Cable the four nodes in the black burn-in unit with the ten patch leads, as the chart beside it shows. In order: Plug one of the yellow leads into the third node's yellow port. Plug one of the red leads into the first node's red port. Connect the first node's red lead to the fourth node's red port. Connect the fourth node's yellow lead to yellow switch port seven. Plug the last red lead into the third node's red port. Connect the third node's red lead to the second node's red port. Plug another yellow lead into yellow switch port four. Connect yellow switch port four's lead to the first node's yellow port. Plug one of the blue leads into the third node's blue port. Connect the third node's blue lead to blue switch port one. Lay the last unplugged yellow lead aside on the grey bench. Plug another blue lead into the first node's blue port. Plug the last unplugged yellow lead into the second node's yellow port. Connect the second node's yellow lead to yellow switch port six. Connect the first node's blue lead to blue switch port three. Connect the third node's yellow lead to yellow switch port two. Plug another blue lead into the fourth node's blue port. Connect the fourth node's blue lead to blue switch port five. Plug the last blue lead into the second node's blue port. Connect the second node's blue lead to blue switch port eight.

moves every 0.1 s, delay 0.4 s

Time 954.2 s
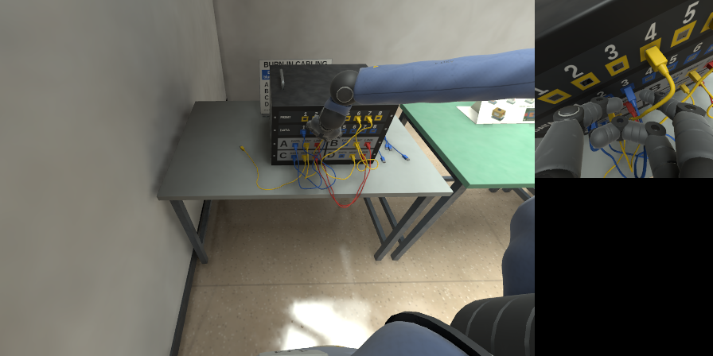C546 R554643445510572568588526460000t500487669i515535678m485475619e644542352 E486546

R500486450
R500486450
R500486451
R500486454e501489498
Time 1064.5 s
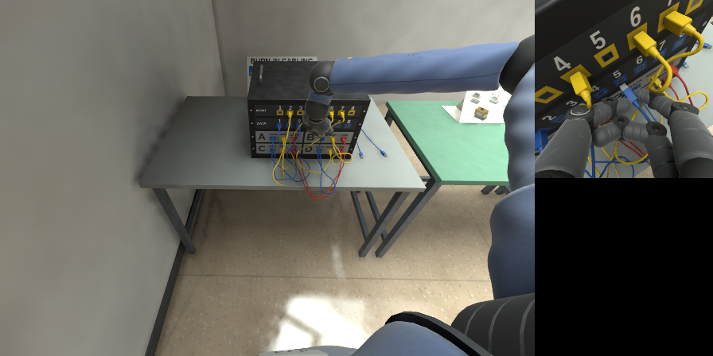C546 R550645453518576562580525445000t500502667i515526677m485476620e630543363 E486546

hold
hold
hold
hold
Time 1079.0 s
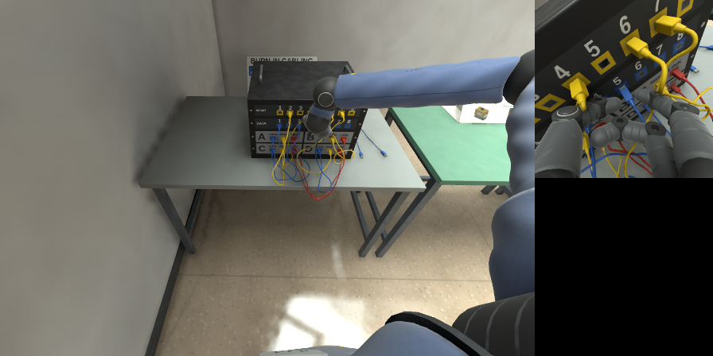C546 R551645455518563575576539448000t500485669i515527678m485475619e634548360 E486546

Ri500482493
Rt500514494i500482493
Rt500520489i500482493
Rt500521488
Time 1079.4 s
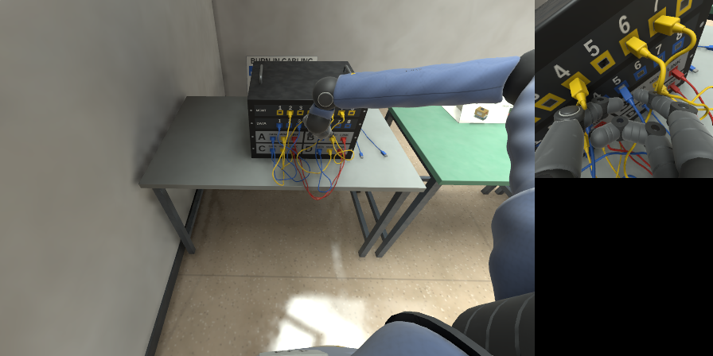C546 R551645455519564575576539448000t500492667i515522677m485475619e634548360 E486546

R501499498500500500500t500521488
Rt500521488
R501499497t500521488
hold
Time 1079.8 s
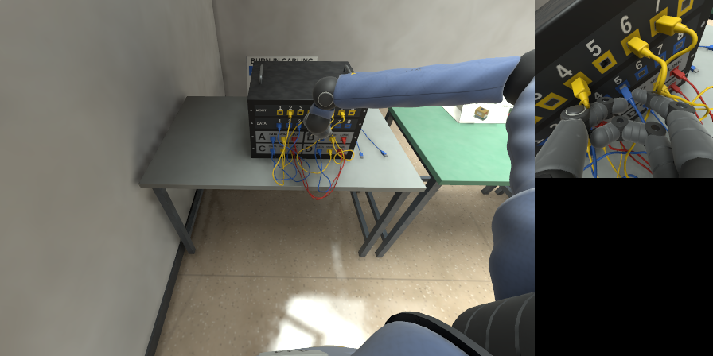C546 R551644455518563575576540448000t500496668i515523677m485475619e634548360 E486546

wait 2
R500499500
R498498502
R498498501
hold
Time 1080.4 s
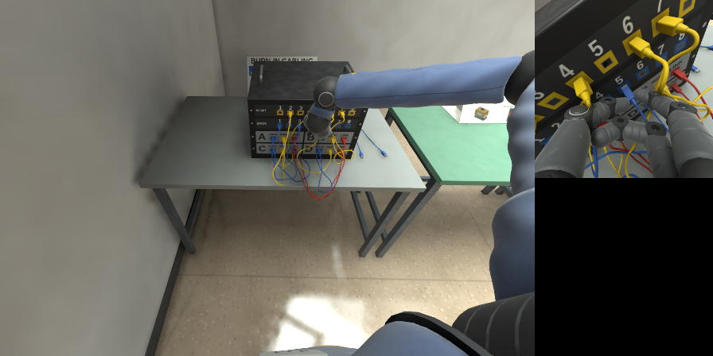C546 R551644455518563575576540449000t500498669i515525678m485475619e635548360 E486546

hold
R498498503
R497498505
R498498505
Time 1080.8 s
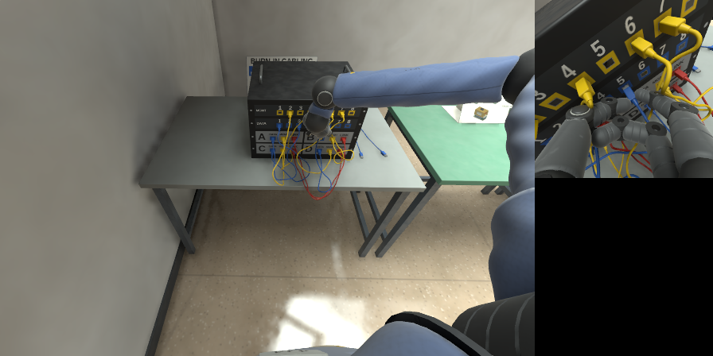C546 R550644456518563575576540449000t500500669i515527678m485476619e634548361 E486546

hold
hold
R499499505
R498498506
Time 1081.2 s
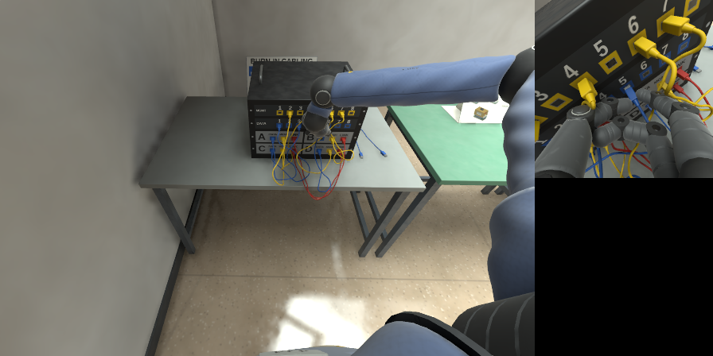C546 R549644457518563575576539448000t500502668i515529678m485476620e633548362 E486546

R498498506
hold
Rt500496499
Rt500489501
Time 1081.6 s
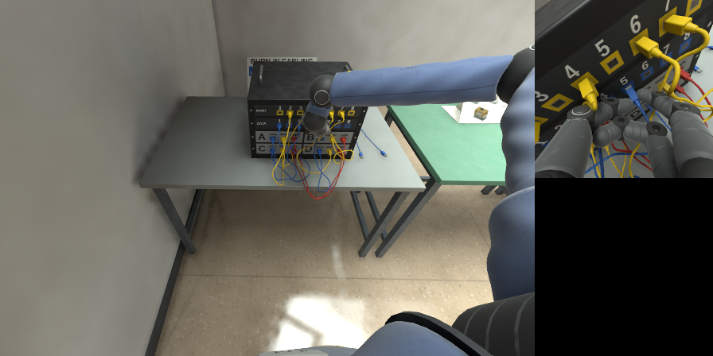C546 R549644458518564575576539448000t500504666i515530678m485477620e632548363 E486546

Rt500489501
R496497504t500489501
R494495504t500501498
Rt500506498
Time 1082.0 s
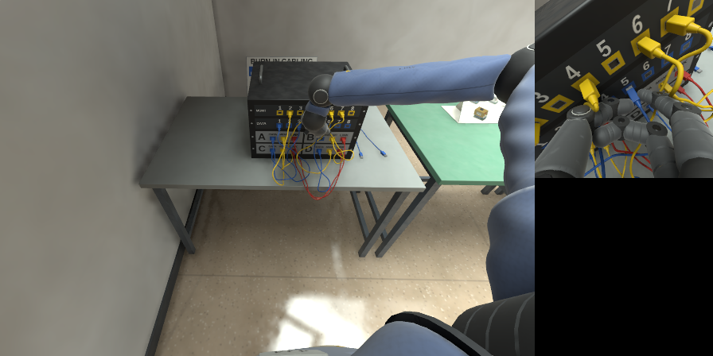C546 R549644458519564575576539448000t500502665i515530678m485476620e631548363 E486546

Rt500508499
R494496502
Rt500503501
R499498498500500500500t500505498
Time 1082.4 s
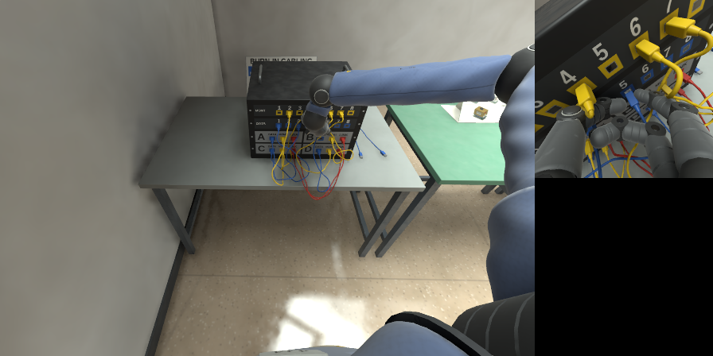C546 R549644459519563575576539448000t500494665i515525677m485475619e631549363 E486546

Rt500508494
Rt500508494
Rt500509493
Rt500510493
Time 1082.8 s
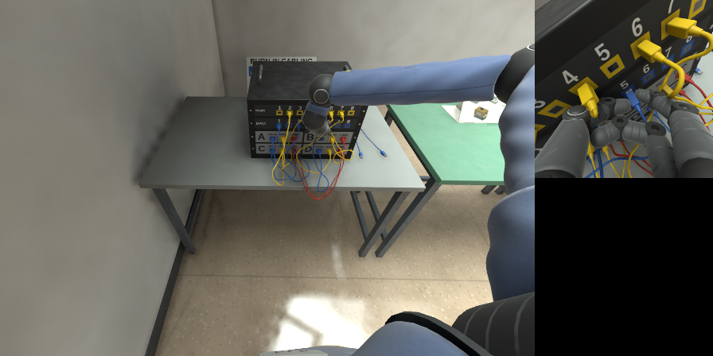C546 R549644459519564575576539448000t500499666i515527678m485475619e631548363 E486546

R498497500t500511492
R500497503t500512492
R501497505t500513491
Rt500514491
hold
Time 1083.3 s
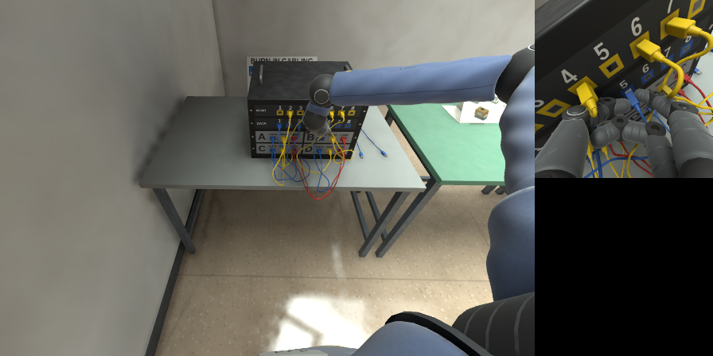C546 R550644458520563575576538448000t500499666i515526678m485475619e631548362 E486546

Rt500514491
hold
R501497504
R499497506
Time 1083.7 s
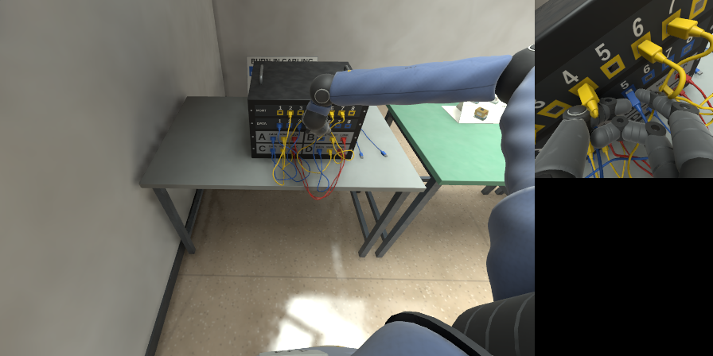C546 R550644459519564575576538448000t500500665i515527678m485475619e632549363 E486546

R498497507
R498497507
hold
hold
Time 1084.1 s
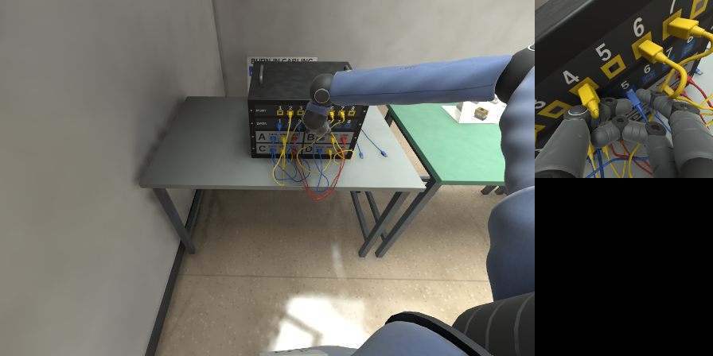C546 R550644460519564575576538448000t500502665i515528678m485475619e632549363 E486546

R499497506
R498497507
hold
hold
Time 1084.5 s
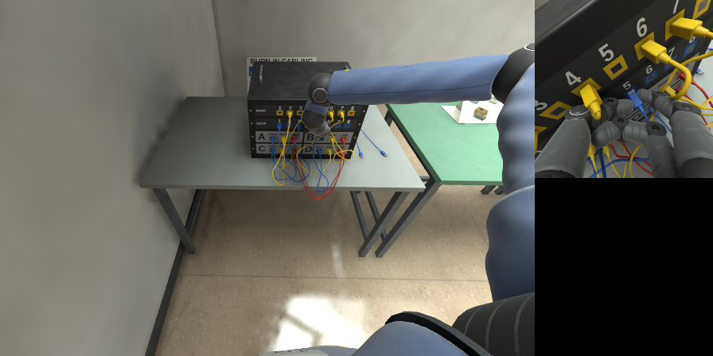C546 R549644460520564575576538447000t500503664i515530678m485476619e630549364 E486546

R499498505
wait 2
R499497506
R499497507
R499497507
hold
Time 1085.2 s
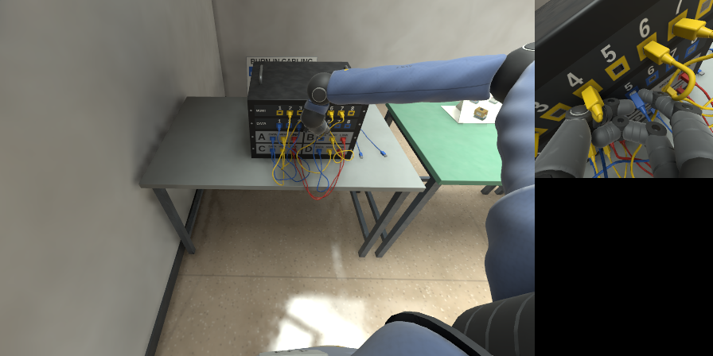C546 R549644461520564575576538447000t500505662i515532678m485476619e630549364 E486546

hold
R501497499
R503497493
R503498492
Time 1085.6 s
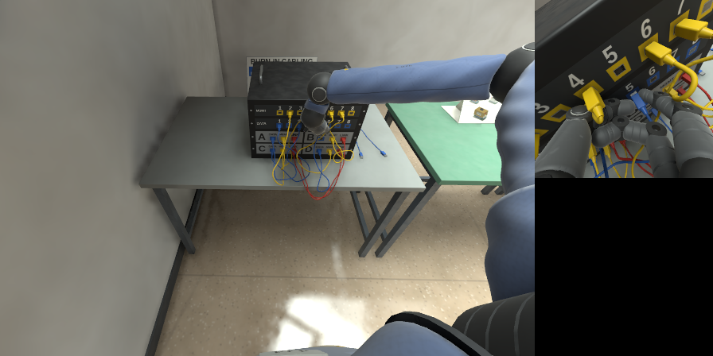C546 R549644462520564575576538447000t500506662i515533678m485476620e630549364 E486546

hold
hold
R500497496
hold
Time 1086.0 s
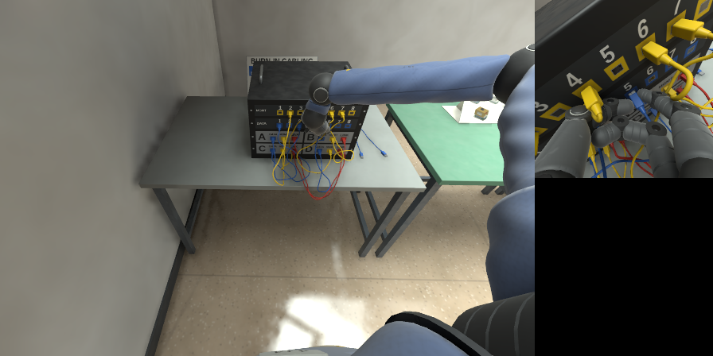C546 R550644460519563575576539448000t500503664i515530679m485476619e631549362 E486546

hold
hold
Rt500482507i500495498
Rt500484505i500492497
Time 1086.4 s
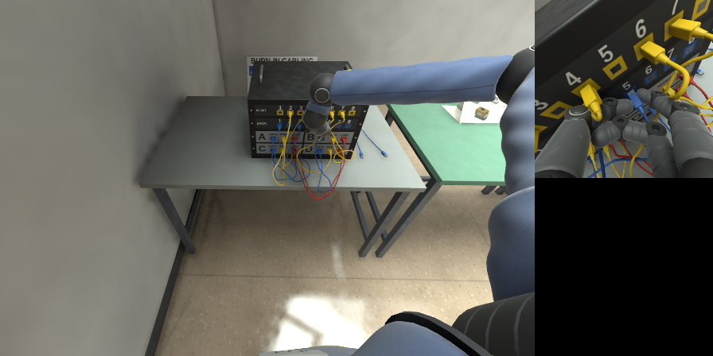C546 R550644459519564575576539448000t500503664i515530679m485476619e632549362 E486546

Rt500487503i500491497
Rt500488500i500492497
Rt500489499i500495498
Rt500489499i500497499
Rt500489499i500500501
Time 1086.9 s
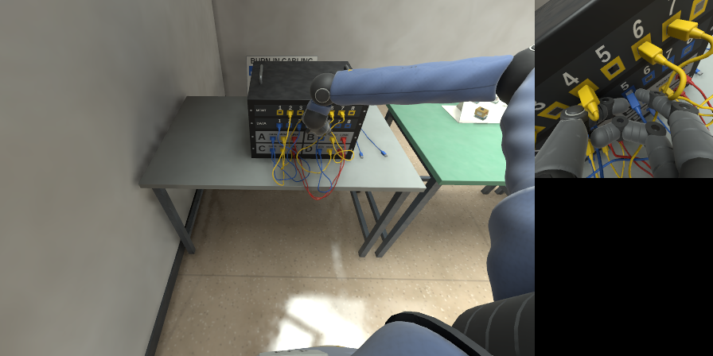C546 R550644459519564575576539448000t500493668i515526678m485475619e632549362 E486546

Rt500491501i500502502
Rt500494503i500504502
Rt500498505i500504502
Rt500502507
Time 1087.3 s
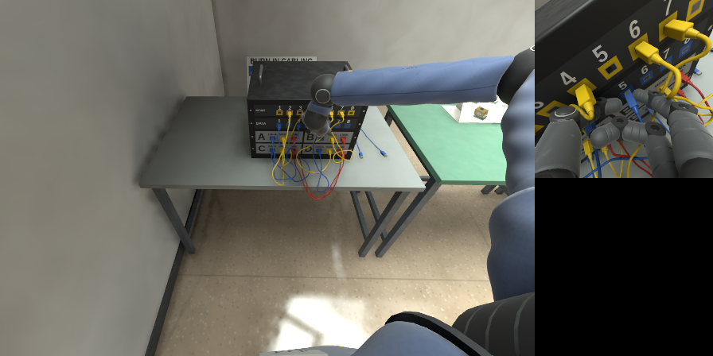C546 R550644459519563575576539448000t500485665i515524677m485475619e632549362 E486546

Rt500505507i500500499
Rt500506506i500497498
R501499500i500494496
R502499495t500500499i500492496
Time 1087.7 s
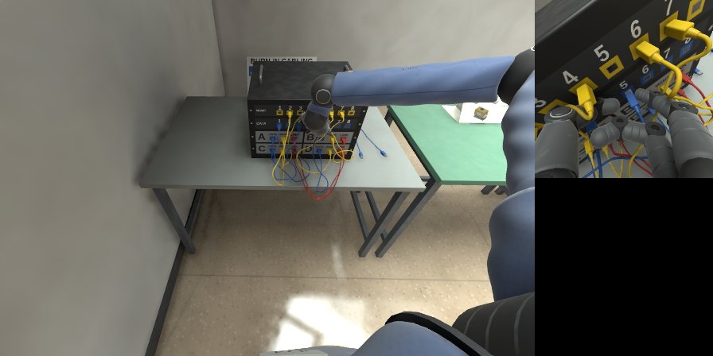C546 R550644459519563575576539448000t500482665i515528679m485475619e632549362 E486546

R502500490500501498500t500489499i500491496
R501501488500500495500t500489500i500493498
R499501489500499492500t500496498i500497501
R499501492500499489500t500502498i500501503
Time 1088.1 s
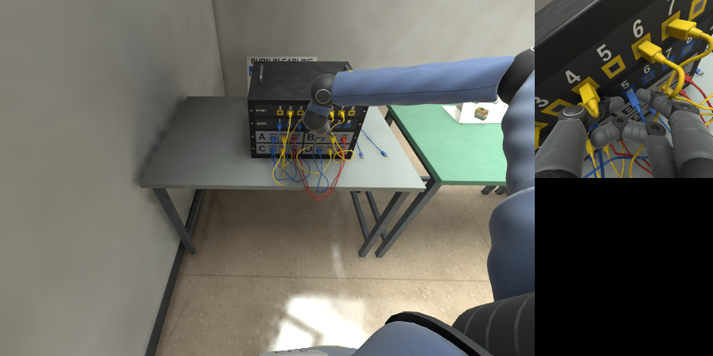C546 R550643459519563575576539448000t500489672i515528678m485475619e633549362 E486546

R499502495499500489500i500505503
Rt500503499i500505502e485498510
R499499499500500498500
Rt500502499i500502500
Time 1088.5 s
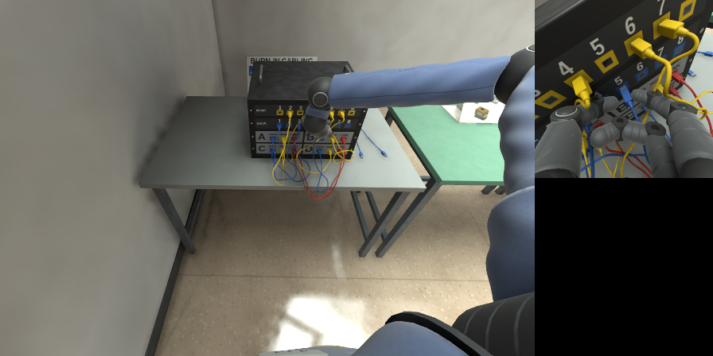C546 R551644455522562575579534449000t500480671i515521676m485475619e630549363 E486546

hold
hold
R499498497
R499498496
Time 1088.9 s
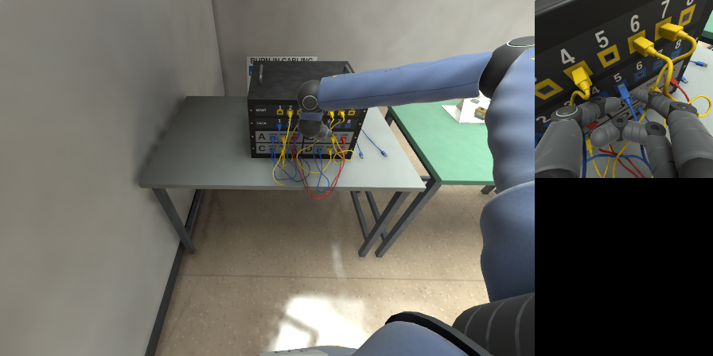C546 R551645454527560575582526449000t500484669i515525679m485475619e625547366 E486546

hold
hold
hold
hold
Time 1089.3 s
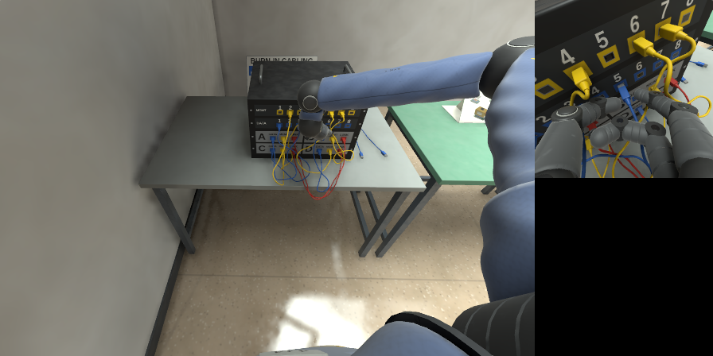C546 R551645454527560575582526449000t500485669i515526678m485475619e625547366 E486546

hold
R500498497
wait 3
Rt500517496i500484496
Ri500481493
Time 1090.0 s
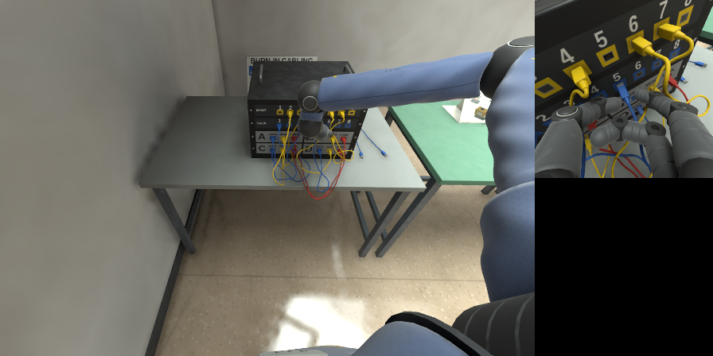C546 R552645453528560575582526449000t500485669i515526678m485475619e625547366 E486546

Rt500513497i500482493
Rt500513494i500482492
Rt500517490i500482492
Rt500519489
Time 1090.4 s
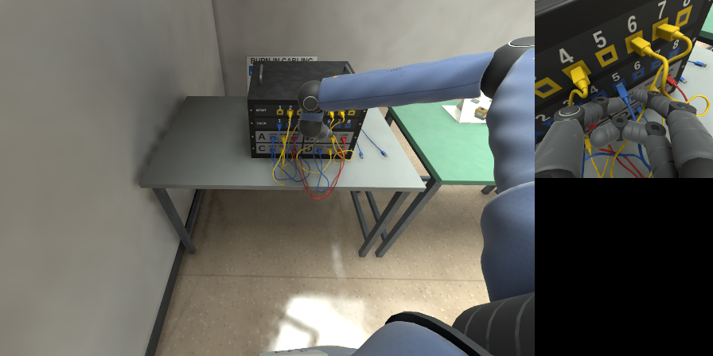C546 R552645453528560575582526449000t500492667i515520677m485475619e625547366 E486546

Rt500521488
Rt500521488
hold
hold
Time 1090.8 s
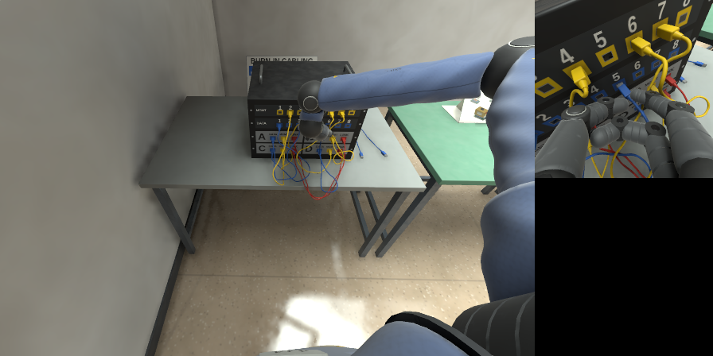C546 R552645453527560575582526449000t500497668i515520676m485475619e625547366 E486546

hold
hold
hold
R499498501
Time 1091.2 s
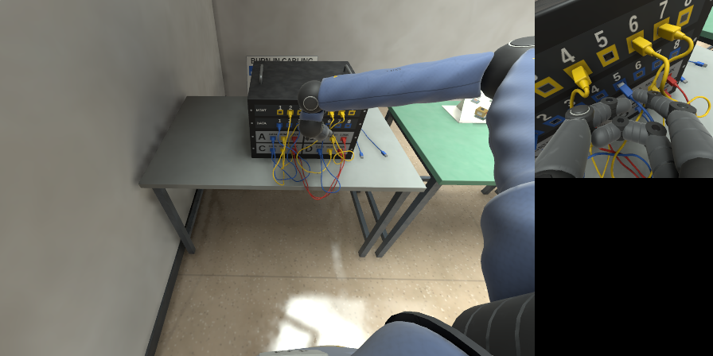C546 R552645453527560575582526449000t500501668i515523677m485476619e625547366 E486546

R498497503
R498497502
hold
hold
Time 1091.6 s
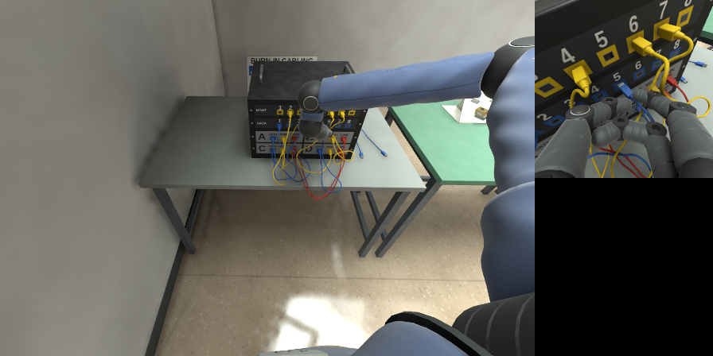C546 R552645453527560575582526450000t500501668i515523677m485476619e625547366 E486546

R499499504
R498499506
R498498506t500497498
Rt500491500
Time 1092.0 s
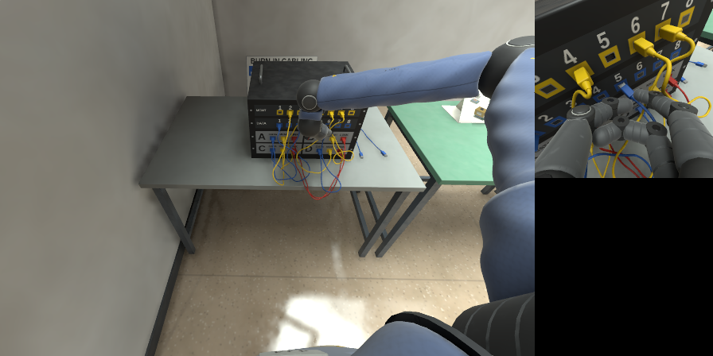C546 R551645454528560575582526449000t500503667i515525677m485476620e624547367 E486546

Rt500489501
Rt500490500
Rt500498498
R498498503t500508494
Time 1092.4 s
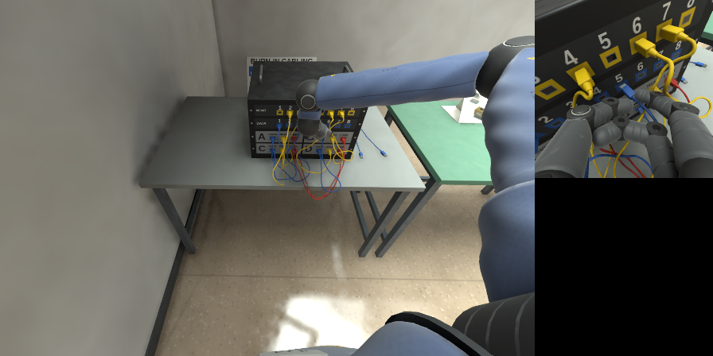C546 R551645455528560575582525448000t500501666i515525676m485476620e623548368 E486546

R498497506t500511496
Rt500518493
Rt500518493
Rt500519490
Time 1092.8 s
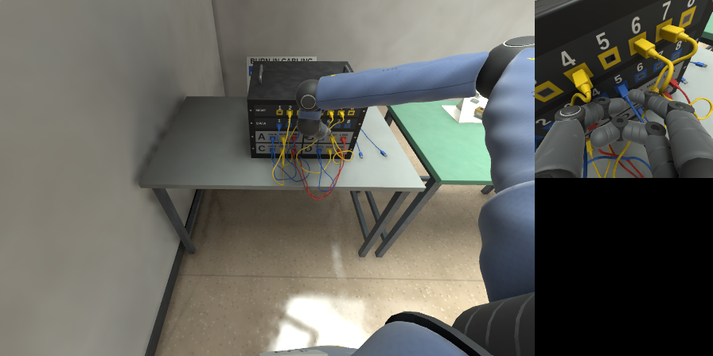C546 R551645455528560575582526448000t500491666i515516673m485475619e623548368 E486546

R499499504t500521487
Rt500520487
R500499502t500519488
R502499497
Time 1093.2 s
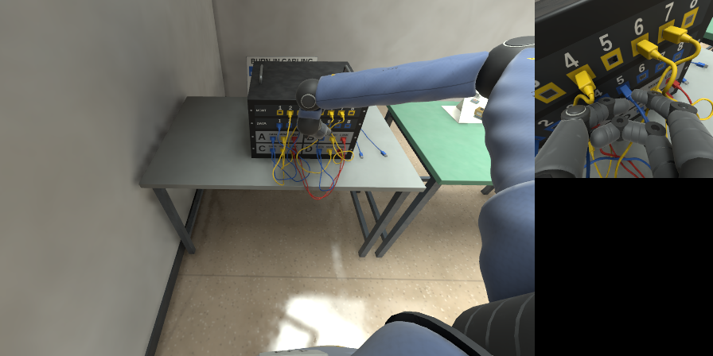C546 R551645456528560575582526448000t500498666i515521675m485475619e623548368 E486546

R503499493
R503499493
Rt500492504
hold
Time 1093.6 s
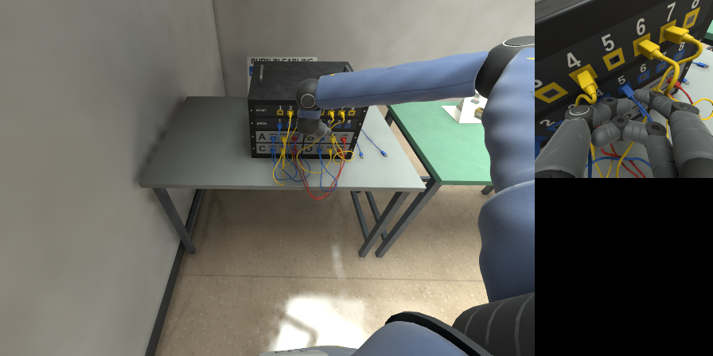C546 R551644456528560575582526449000t500502666i515525676m485476619e623548368 E486546

hold
Rt500496499
Rt500496499
Rt500496499
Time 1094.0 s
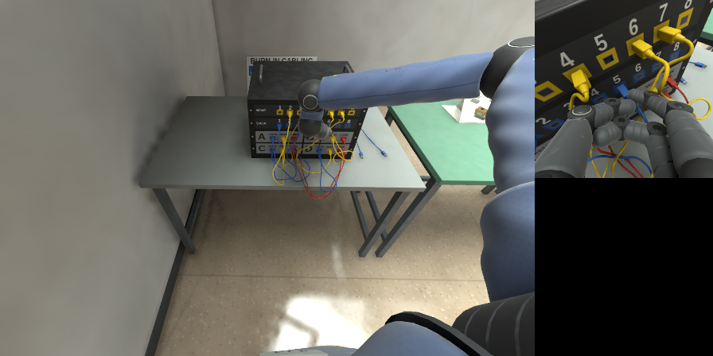C546 R552645454528560575582526449000t500505664i515514674m485477620e625548366 E486546

Rt500502497
Rt500504499
Rt500505500
Rt500503502
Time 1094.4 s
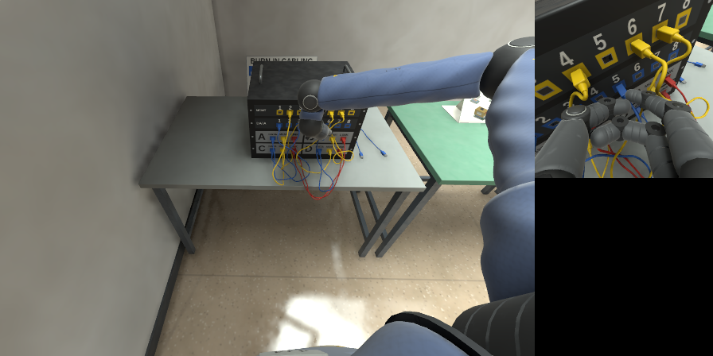C546 R552645454528560575582526449000t500499663i515511673m485475619e625548367 E486546

R498499498t500503501e501497500
R498499495t500503500e500493500
R498498495t500505497i500488494e500495501
Rt500504498i500487494
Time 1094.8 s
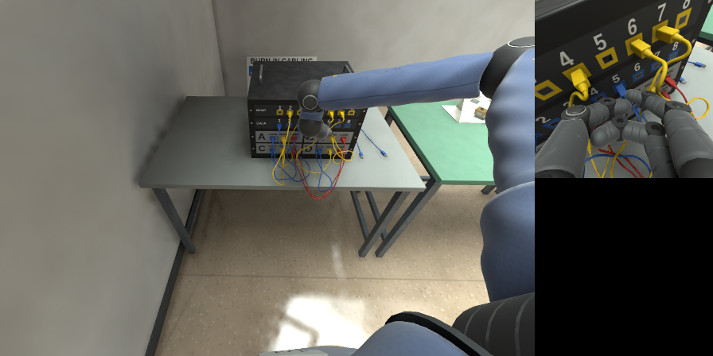C546 R552645454528560575582526449000t500500664i515512673m485475619e625548367 E486546

R498498496t500502499i500486493
Rt500501500
Rt500495503i500503500
Rt500488503i500509499
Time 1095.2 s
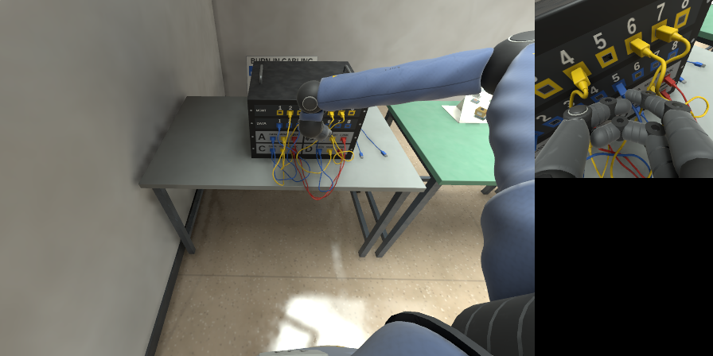C546 R552645453528560575582526449000t500500665i515511673m485475619e624545367 E486546

hold
Ri500514503
Rt500497500i500518505
Ri500516504
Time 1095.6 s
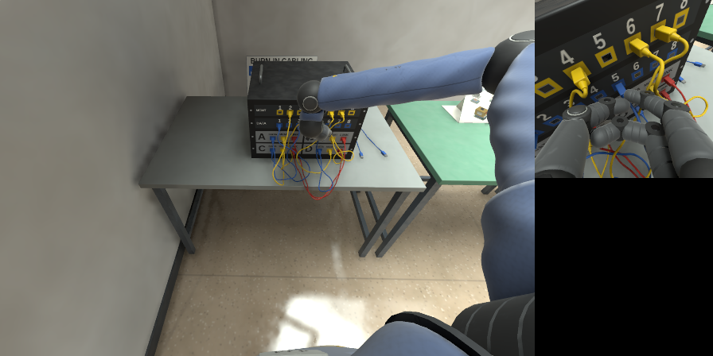C546 R552645452528560575582526449000t500497667i515510673m485475619e624545367 E486546

Ri500510503
hold
hold
hold
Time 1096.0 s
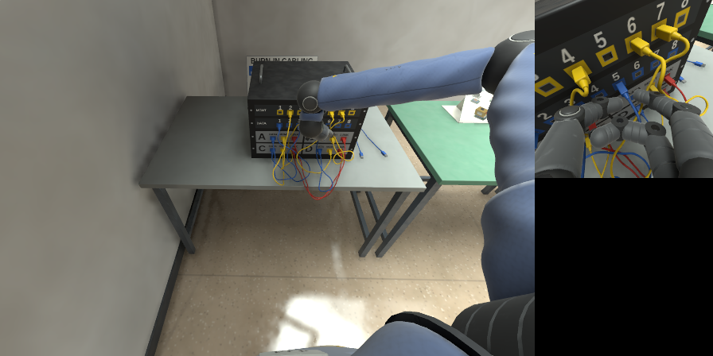C546 R552645452528560575582526449000t500487669i515528676m485475619e624545366 E486546

R499498492e497492502
R498496483e494482502
R497492473e489472503
R497490466e485465503
R497488463e482461503
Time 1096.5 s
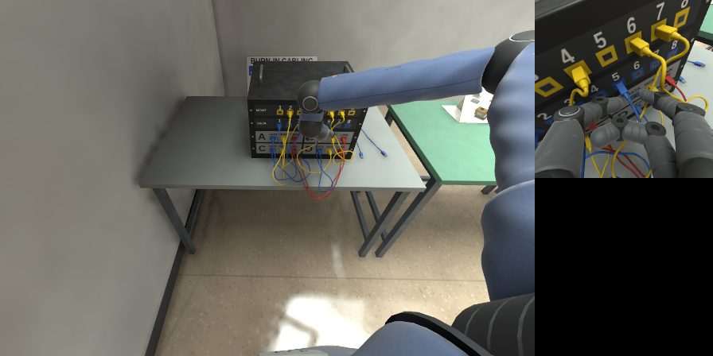C546 R552645452528560575582526449000t500487669i515534678m485475619e624545366 E486546

R498487465e478462503
R499490472e483473502
R499492479e487480501
R499495489e491490501
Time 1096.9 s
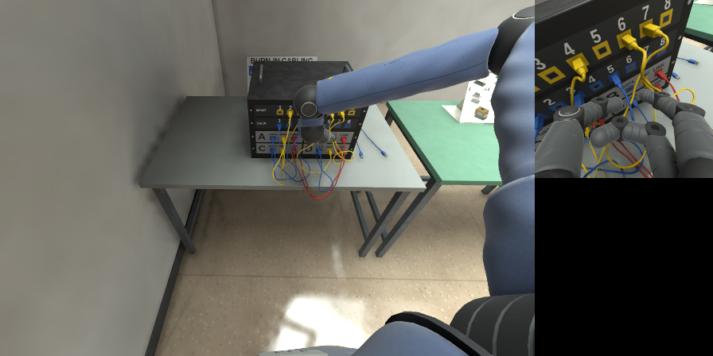C546 R551643442527560575582526450000t500487669i515534678m485475619e620533367 E486546

Re497496500
hold
hold
R499493490499501503500
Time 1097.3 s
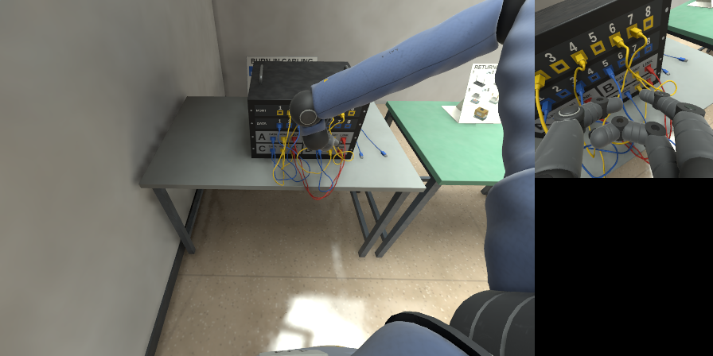C546 R552639431527560575582526450000t500487669i515534678m485475619e613520369 E486546

R498488481497502507500
R497479471495504512500
R495471468493506517500
R490465474491508523500
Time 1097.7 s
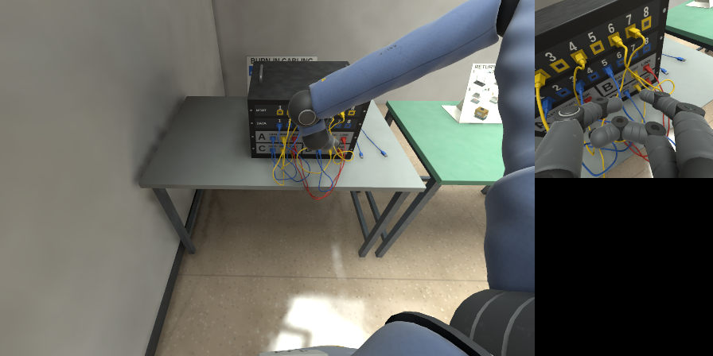C546 R551639430528560575582526449000t500487669i515534678m485475619e611518369 E486546

R486463485491509526500e555497461
R482460494492510527500e550500463
R479460499492511527500e541503468
R478462501491513525500e528502477
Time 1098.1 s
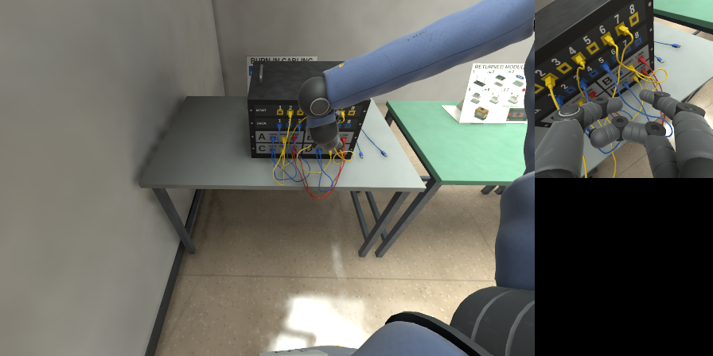C546 R550631420521569569574535442000t500487669i515534678m485475619e623514361 E486546

R477462501490516524500e517498484
R477464500489518521500e508493491
R479466500488519519500
R480469501488518518500
